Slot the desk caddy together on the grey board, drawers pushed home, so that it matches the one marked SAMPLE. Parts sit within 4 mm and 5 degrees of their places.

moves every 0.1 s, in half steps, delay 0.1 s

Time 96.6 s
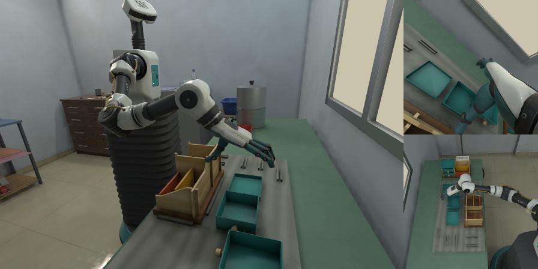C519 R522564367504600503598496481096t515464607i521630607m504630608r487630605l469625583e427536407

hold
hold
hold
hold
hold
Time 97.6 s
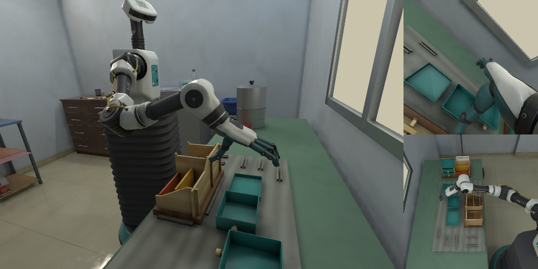C519 R523563368504600503598496482096t515464607i521630607m504630608r487630605l469625583e428536406

R494506492503502500500t500508507i500488510m500488510r500488510l503490510
R491518480506506500500t500512509
R485532466508508500500t500511509i500487510m500488510r500488509l502492509
R482540458508510500500t500508506m500495504l500493506
R478548448511512500500t500505503i500495503m500495503r500495503l500497503
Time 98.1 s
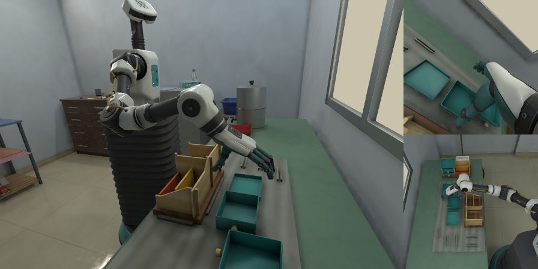C519 R521569363504600507598497478096t515475616i521617618m504618619r487618615l472616593e428536406

R476554444511514500500t500504502i500497502m500496502l500496503
R479552450511514500500t500500501i500498501m500498500
R482544461508510500500t500500499i500495502m500496501r500499501l500499501
R488532478506506500500t500498499i500499500m500500501
R493526493t500502501i500501500m500500501
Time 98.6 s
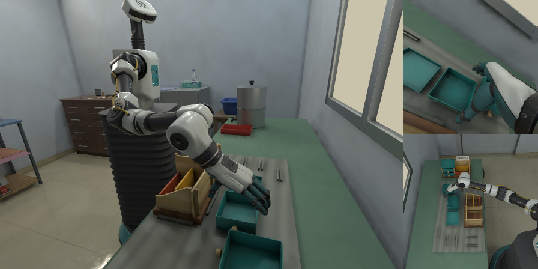C519 R517582350506598517595500468096t515479618i521611621m504612621r487614618l472611597e435535407

R496512502t500502501
hold
hold
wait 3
R499510504t500505503i500493504m500495503r500495503l500495504
R499526504
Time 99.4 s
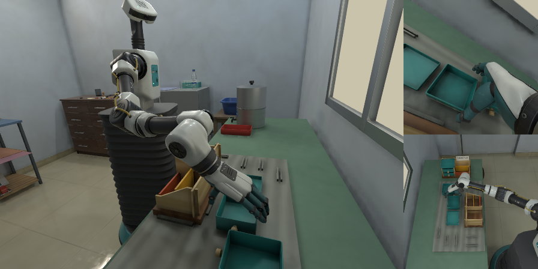C519 R516584350505599516595500468096t515481619i521613620m504613622r487614618l472611597e435535407

R499534504t501506503i500492504m500494503r500495503
R499526504t501507502i500494502m500494501r500494502l500494504
R497518503t500506502m500494501r500494501
R497510503t500499500i500501500r500495500
Rm500494500r500495500l501497502
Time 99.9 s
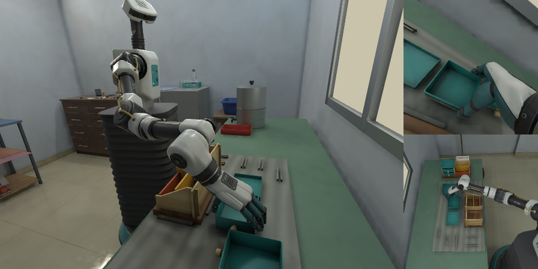C519 R517590350506599516595500468096t516486622i521604625m504604625r487605622l472603603e438536409

R496508504r500495500l501496502
Rt500503501i500499500m500501500
Rt500516505i499494502m500499501r500499500
Rt499528506i499488503m500496501r500498500
Rt499522505i499491502
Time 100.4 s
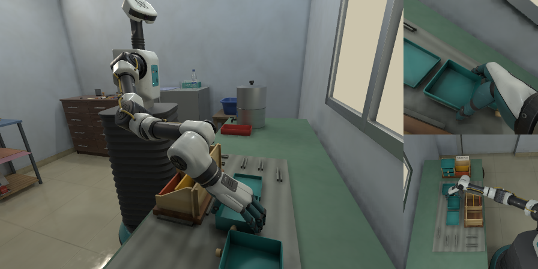C519 R517591350506599516595500468096t516484622i521605625m504602626r488601621l473598606e439537409

R496502504500502500500t499517504i500492502m500496500
Rt499516504m500494501r500495501
Rt499517504i500492502m500494500r500494501
Rt499519504i499491502
Rr500495501
hold
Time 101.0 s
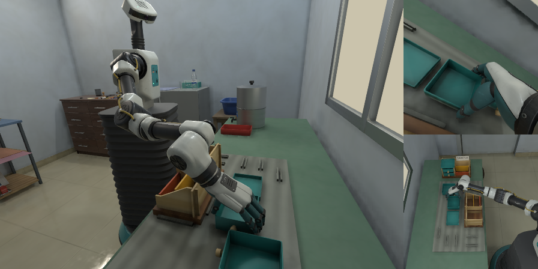C519 R517592350506599516594500467096t515487623i521603625m504602625r487601621l473598606e438537409

hold
Ri500492503
Rm500494501
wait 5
Rt500514502i500502499m500488500r500488501
Ri500500499
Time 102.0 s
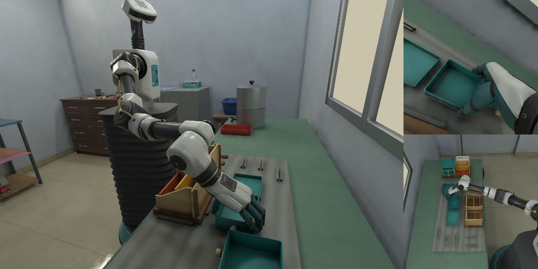C519 R517591350506599516594499467096t515487623i521605625m504601625r487601621l473598606e438537409

hold
Rt497513502i501499501
Rt494511502m501487501
Rt493511502
Rt492511501i500498500
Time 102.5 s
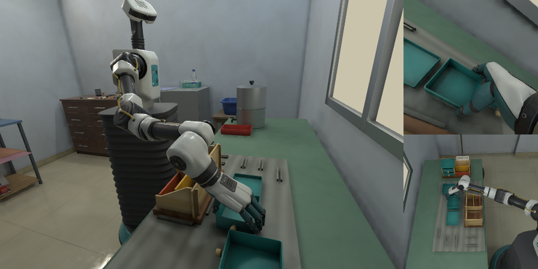C519 R517592350506599516594499467096t519488623i522607624m503601625r487600621l473598606e438537409

hold
hold
R496496504
R497490503
R497478503i500500499
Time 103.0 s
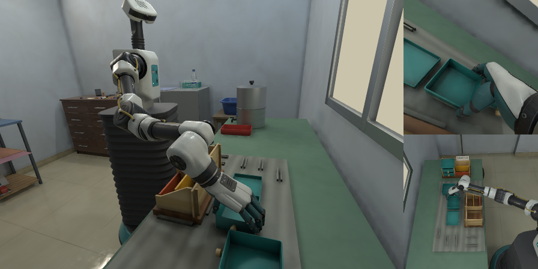C519 R516591350506599516594499467096t517489623i522606624m503602626r486601621l473598606e437537409

R499464504t494510501r501488501
R503448506500506500500i500501500
R507436507501512501500i500501500
R513422512504522504500
R516412521507528504500
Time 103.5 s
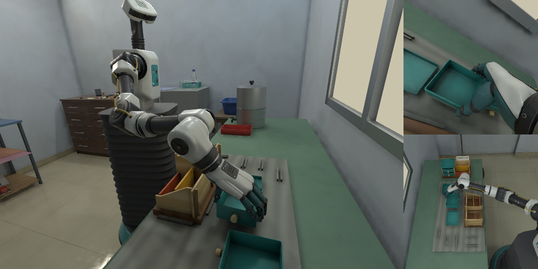C519 R518582351506598516593501462096t517489623i522606623m503602626r486601621l473598606e435536408

R519408535513530504500
R522412546520528505500
R531422557527524504500
R537432563528518502500
R541440561526512502500
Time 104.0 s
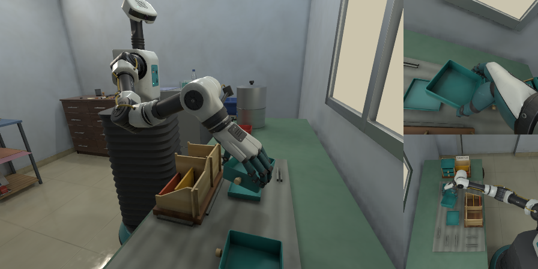C519 R525560362508594532580513442096t517489623i522606623m503602626r486601621l473598606e439534408

R540450557521508501500
R534458549518506498500
R524470536514504500500
R512480520508502500500
R503490508
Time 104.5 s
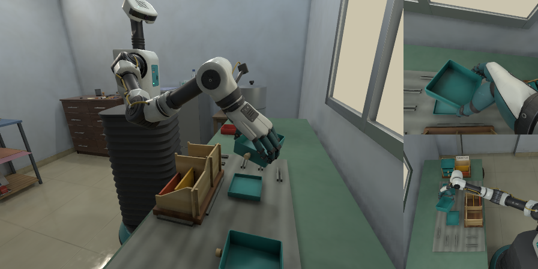C519 R533552373509589544577521440096t517489623i522606623m503602626r486601621l473598606e447533411

hold
hold
B498503497
B491511489
B482522479
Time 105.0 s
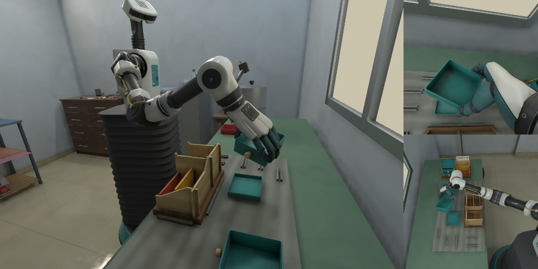C519 R532552373510589545577522440096t517489623i522606623m503602626r486601621l473598606e448532411

B473533470
B468540463
B467542461
B470538464
B475531471
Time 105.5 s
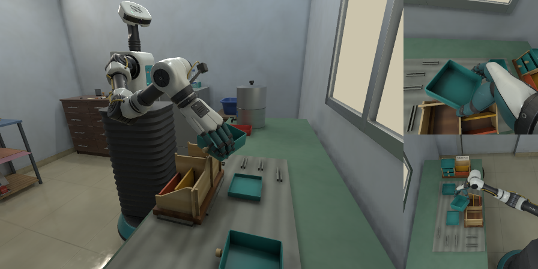C519 R502550382515589542569521431096t517489623i522606623m503602626r486601621l473598606e425532427

B484521480
B493509491
hold
hold
hold
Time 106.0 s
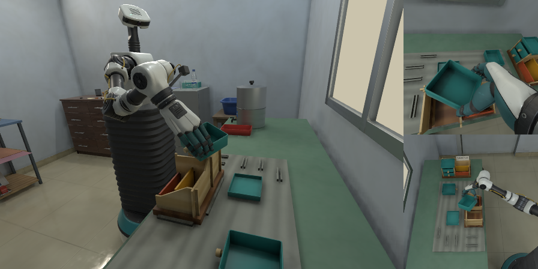C519 R491552384517589543566522428096t517489623i522606623m503602626r486601621l473598606e415532437

hold
hold
hold
R499496501
hold
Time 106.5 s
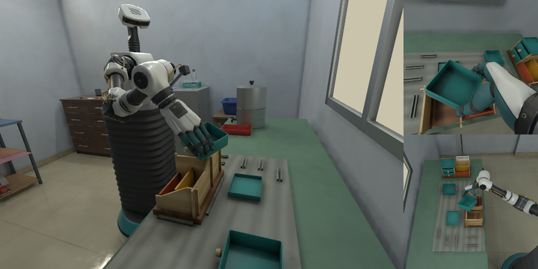C519 R491551385517589542566522428096t517489623i522606623m503602626r486601621l473598606e414532437

hold
hold
R493492496496504507500
R487492488492510514500
R480490478488518522500
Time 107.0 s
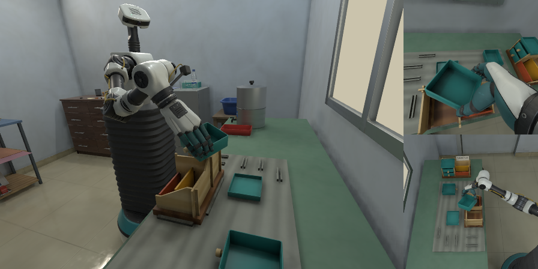C519 R491551384515590541564522426096t517489623i522606623m503602626r486601621l473598606e415532437

R468490472485524527500
R445492467482528533500
R421498467481534537500
R402502470481536537500
R392506477482538533500
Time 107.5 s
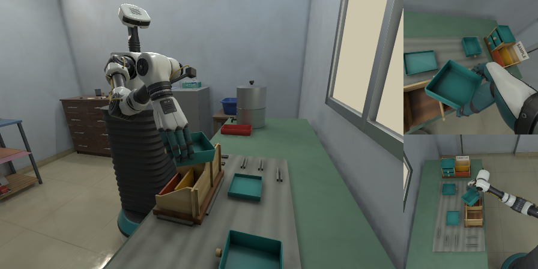C519 R475551374497597525535525410096t517489623i522606623m503602626r486601621l473598606e418532438

R388508487481538529500
R385510499479540525500
R390514520479540522500
R401520541478538518500
R424534568478532512500
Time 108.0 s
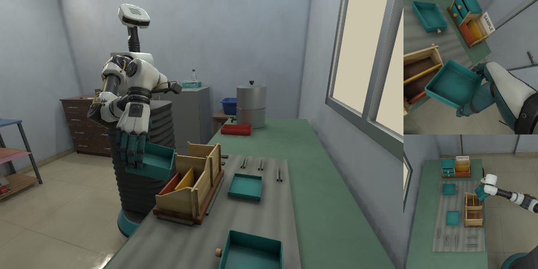C519 R451555374484598513502514401096t517489623i522606623m503602626r486601621l473598606e401537436

R448548586479524505500
R473562595483516498500
R490568595487510490500
R502570596492506482500
R508568596494504475500
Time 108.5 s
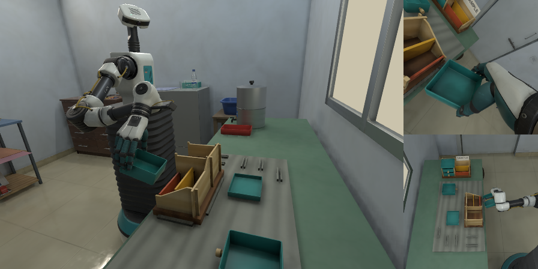C519 R441569394486599499485497401096t517489623i522606623m503602626r486601621l473598606e377540439

R512562600495502468500
R517554599495502465500
R518538589495502465500
R519528573496504466500
R521518545498504476500
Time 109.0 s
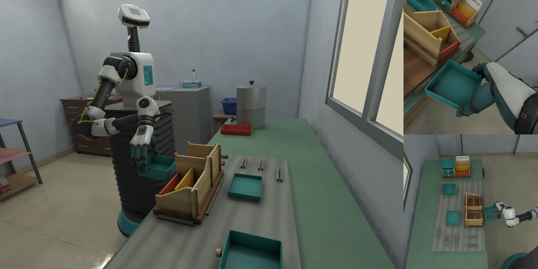C519 R446582416513599494482496402096t517489623i522606623m503602626r486601621l473598606e368556457

R526512519498502487500
R520506505
hold
hold
hold
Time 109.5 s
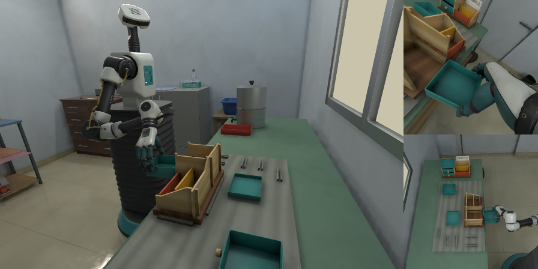C519 R450585420522597493480497402096t517489623i522606623m503602626r486601621l473598606e370564468

R508498500
R518498498
R523498497501500501500
R521496495
R513496493500500500500
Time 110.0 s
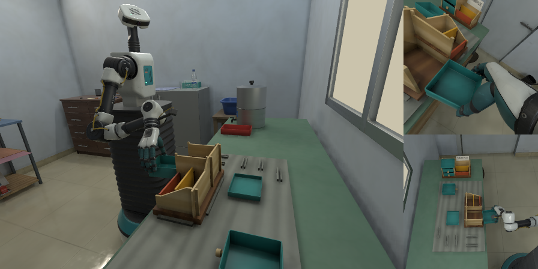C519 R453585419521598493480498402096t517489623i522606623m503602626r486601621l473598606e374566469

R508496491
R510496493
R518496495
R521496501500508500500
R523496508500514500500
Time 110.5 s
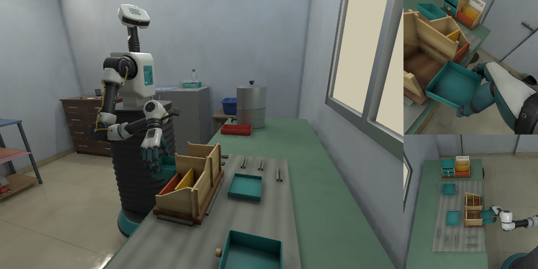C519 R456585417521598493480498402096t516489623i522606623m503602626r487601621l473598606e378567469

R520498511499516499500
R517498511497514500500
R510496507
hold
R499496501500500500500
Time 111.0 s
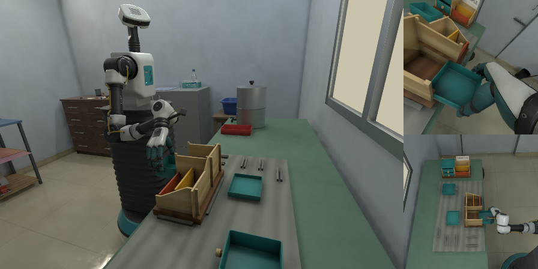C519 R460585419520597490470497405096t516489623i522606623m503602626r486601621l473598606e389571476

hold
R500496503
R511496500
R528496494500502497500
R542498488
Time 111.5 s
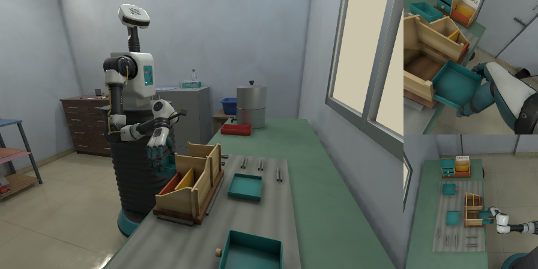C519 R462585418521597491470497405096t516489623i522606623m503602626r486601621l473598606e392571476

R549498486
R544500489
R532500492
R517502497
hold
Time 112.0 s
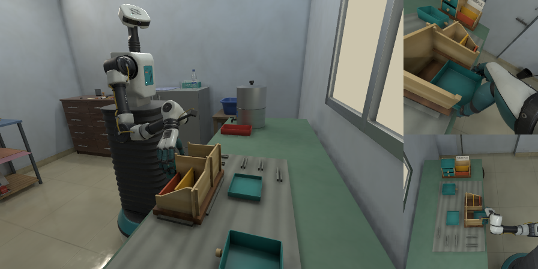C519 R471586415521597491469498405096t516489623i522606623m503602626r486601621l473598606e402571477

hold
hold
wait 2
R499498501
hold
hold
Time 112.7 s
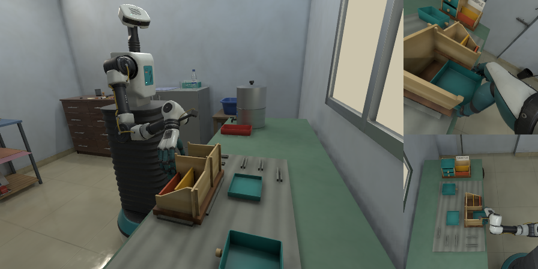C519 R471586415521597491469498405096t516489623i522606623m503602626r486601621l473598606e402571478

R499498501t497505501m501493501r501494501
Rt499500500m500500501r500500501
Rt500498500i500502499m500502500r500502500l500502499
Rt500497499i500505497m500504499r500504500l500503498
Rt500493497i500511493m500510495r500511497l500512492
Rt499490495i500508496m501509496r501512496
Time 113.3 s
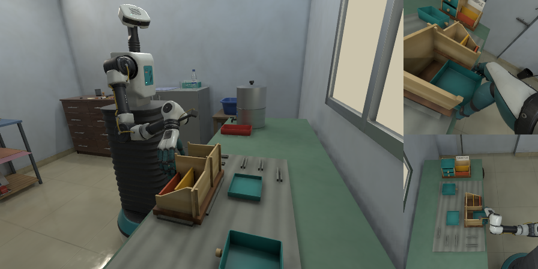C519 R471587415521597491469498405096t516485622i522609621m503606625r486605621l473600604e402571477

Rt499494496i499503499r501507497l499509495
Rt499498499i499497503
Rt500502501
hold
Rt500502500
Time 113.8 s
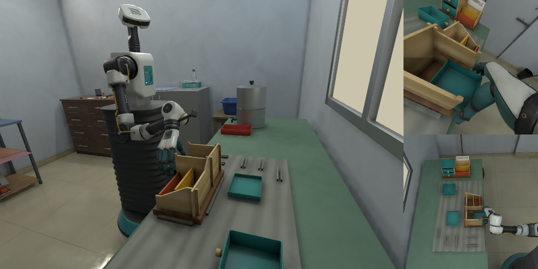C519 R471587415521597491469497405096t515479619i521613620m504613622r487614617l472611598e402571478

hold
R494498503500500497500
R485502507498500493500
R469506512497502486500
R452510518495502479500
R451512531495502476500
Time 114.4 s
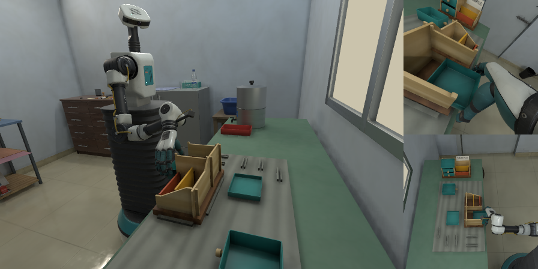C519 R469588416525596490469498405096t515481619i521612620m504613622r487614617l472611598e396571478

R463510550494502478500
R486506561497502483500
R506502561
R522498540
R533498515
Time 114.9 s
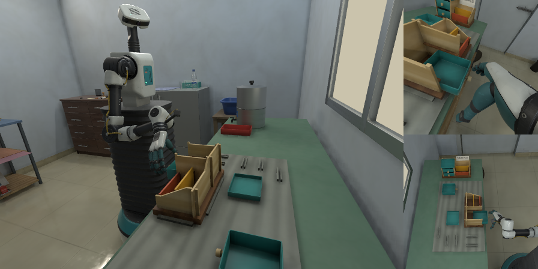C519 R463590428540591486467500405096t515481619i521612620m504613622r487614617l472611598e384575491

R539498493
R544498486
R541498486
R538498489
R531496491
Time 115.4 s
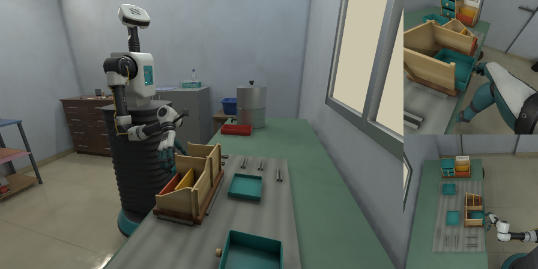C519 R472590426540591486467500406096t515481619i521612620m504613622r487614617l472611598e394575491

R524496495
R516496498
R508498500
R503496500
R501496501
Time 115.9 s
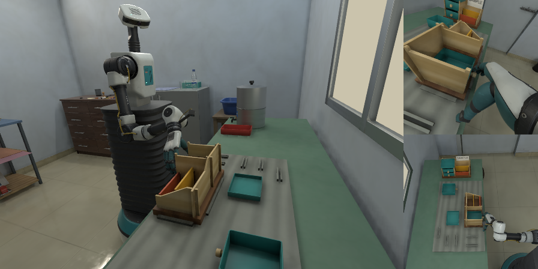C519 R477590424540591486467500405096t515481619i521612620m504613622r487614617l472611598e399575490

hold
hold
hold
R482494505i501501500
R465490505500502500500
R453484480503506497500
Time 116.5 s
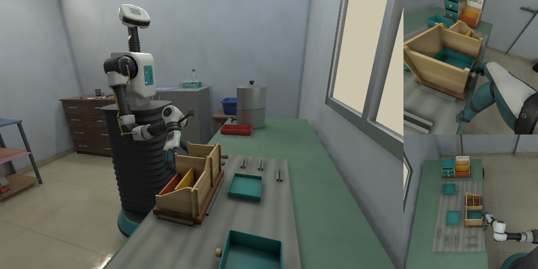C519 R476590425540591486467500406096t515481619i521613620m504613622r487614617l472611598e399575490

R452478449504510496500
R453474419507514496500i500499500
R452474405508516500500
R455472396507518504500
R455474394509518508500
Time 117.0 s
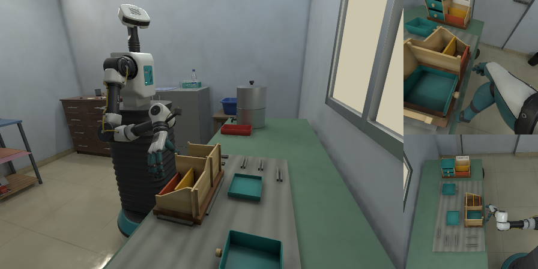C519 R463585406540591487456506410096t515481619i521612620m504613622r487614617l472611598e383565464

R458478394509516511500
R458482394507514513500
R461486393505512513500
R461488393505512513500
R461492391504510510500
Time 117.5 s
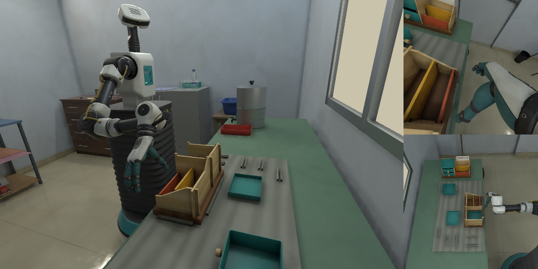C519 R453582381530595489446507416096t515481619i521612620m504613622r487614617l472611598e381551447

R461494393503508508500
R458494394500506506500
R458492396497506506500
R458490405497504506500
R461488416496504504500
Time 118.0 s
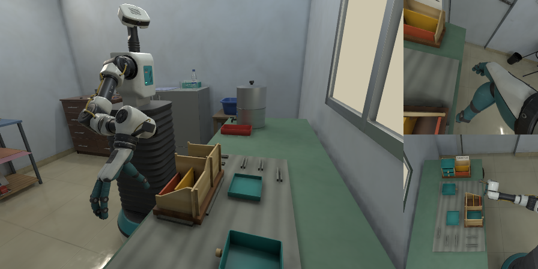C519 R443581354524597489440506420096t515481619i521612620m504613622r487614617l472611598e388543439

R467486433494502503500
R475488451494502503500
R485490475
hold
hold
